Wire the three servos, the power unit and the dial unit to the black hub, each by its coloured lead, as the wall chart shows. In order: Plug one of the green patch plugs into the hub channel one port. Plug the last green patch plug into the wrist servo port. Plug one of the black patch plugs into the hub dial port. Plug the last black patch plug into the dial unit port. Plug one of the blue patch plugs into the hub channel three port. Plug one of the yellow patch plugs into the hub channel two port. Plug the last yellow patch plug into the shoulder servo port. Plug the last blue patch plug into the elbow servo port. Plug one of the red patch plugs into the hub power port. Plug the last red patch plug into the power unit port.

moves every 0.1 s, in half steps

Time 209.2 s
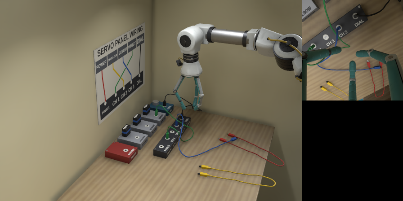C527 R542669571510599500599490504031t500464699i513508699m486508700e614593526

R512508449500506503500
R521520403502514506500
R530528362501520509500
R532530348501522509500
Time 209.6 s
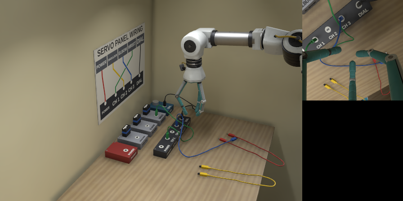C527 R544671560508600501600492498031t500464699i513508699m486508700e623589527

R531532346499522508500
R531534346499522508500
R531534346499522508500e550500511
R532536348500522510500e538500507
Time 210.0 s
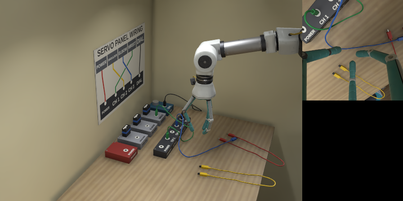C527 R549677536503600501599497486031t500464699i513508699m486508700e635586529

R529548360499520508500
R525562378499518508500
R517578415
R510584453
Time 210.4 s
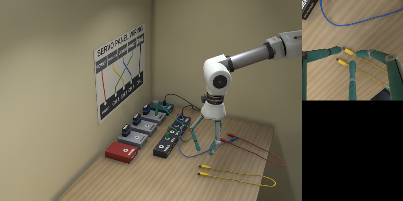C527 R552687516498600501597502476031t500464699i513508699m486508700e637585529

R506564481
hold
hold
R503498498500502500500
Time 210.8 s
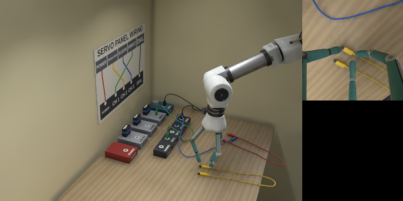C527 R553695514498600501597502475031t500464699i513508699m486508700e635587530

hold
hold
hold
R502508496
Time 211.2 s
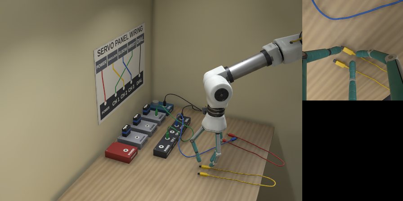C527 R553695514498600501597502474031t500464699i513508699m486508700e635587530

R503520498500498500500
R505526496
R503524498
R503518498
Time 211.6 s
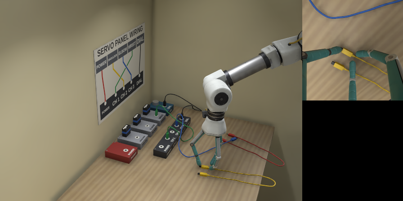C527 R553699513499600500597501475031t500464699i513508699m486508700e634588530

R503514498
hold
hold
R500500497t500501500
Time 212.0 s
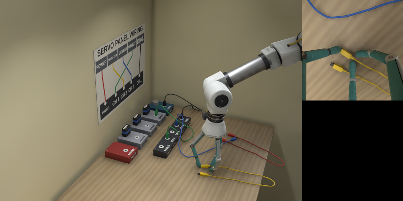C527 R553701513498600500597502475032t500463699i513508699m486508700e634589530

Rt500502501
Rt500503501
Rt500504500
hold
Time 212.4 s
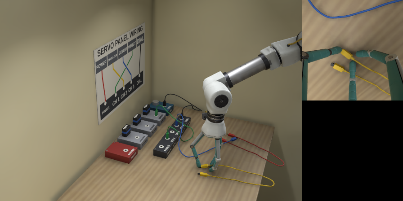C527 R553701513498600500597502475031t500466700i513508699m486508700e633589530

Rt500503499
Rt500500499
Rt500498499
Rt500495499
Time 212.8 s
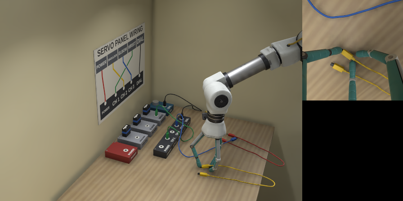C527 R553701513498600500597502475031t500465699i513508699m487507699e633589530

Rt500494500i493496500m511495500
R502498499t500496501
Rt500501501
Rt500504501i495498500
Rt500507500i493497499
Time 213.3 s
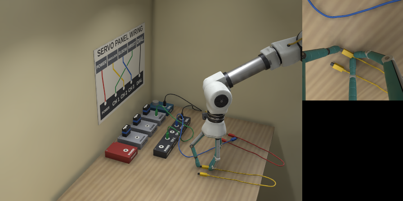C527 R553701513499600500597502475025t500461700i508505700m494504700e633589530

R502500499t500509500i490495498
Rt500511499i488494496
Rt500512499i487493495
Rt500511498i487491494
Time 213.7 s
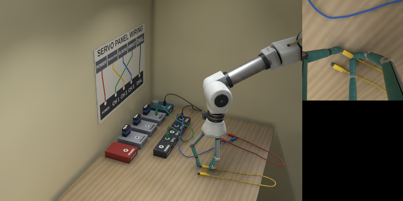C527 R553700514498600501597502475022t500465700i506505701m492505701e634589530

hold
Rt500496500i500498499
Rt500492500i501497498
Rt500490500i501495497
